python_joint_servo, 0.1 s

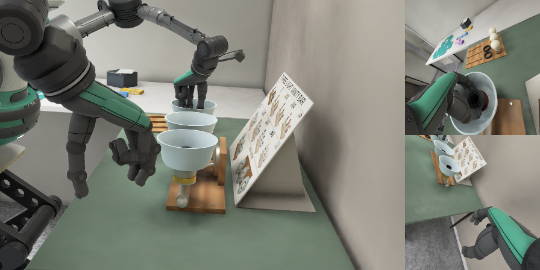R joints 111 100 -73 104 116 -83 -35, 423 -441 232, 1 -1 -100, 74 67 0, 62, tips 14 8 124, 23 85 125, 6 85 126, -10 40 66, -22 39 60. L joints 138 37 -129 92 107 -110 164, 503 281 140, 0 0 -100, 54 -84 0, 43, tips 14 -16 124, 24 -74 126, 6 -73 125, -10 -42 56, -22 -42 51. Torso joints 157. Base. Camera 534 -945 457, 0 95 -30, 100 2 6
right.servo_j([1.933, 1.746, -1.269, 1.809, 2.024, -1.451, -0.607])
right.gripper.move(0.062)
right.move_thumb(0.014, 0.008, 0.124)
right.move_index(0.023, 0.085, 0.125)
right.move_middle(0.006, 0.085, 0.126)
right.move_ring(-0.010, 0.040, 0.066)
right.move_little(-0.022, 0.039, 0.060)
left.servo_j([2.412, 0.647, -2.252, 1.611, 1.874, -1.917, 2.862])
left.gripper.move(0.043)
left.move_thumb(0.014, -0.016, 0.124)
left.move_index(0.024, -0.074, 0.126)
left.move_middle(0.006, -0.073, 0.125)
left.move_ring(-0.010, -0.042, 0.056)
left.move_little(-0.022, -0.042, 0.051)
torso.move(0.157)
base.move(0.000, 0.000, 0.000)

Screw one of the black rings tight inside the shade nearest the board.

right.servo_j([1.933, 1.745, -1.268, 1.809, 2.023, -1.451, -0.605])
right.move_thumb(0.015, 0.008, 0.124)
right.move_ring(-0.010, 0.041, 0.065)
right.move_little(-0.021, 0.039, 0.060)
left.servo_j([2.462, 0.689, -2.273, 1.753, 1.731, -1.842, 2.661])
left.gripper.move(0.028)
left.move_thumb(0.016, -0.038, 0.119)
left.move_index(0.022, -0.061, 0.123)
left.move_middle(0.006, -0.062, 0.122)
left.move_ring(-0.011, -0.042, 0.056)
left.move_little(-0.021, -0.041, 0.051)
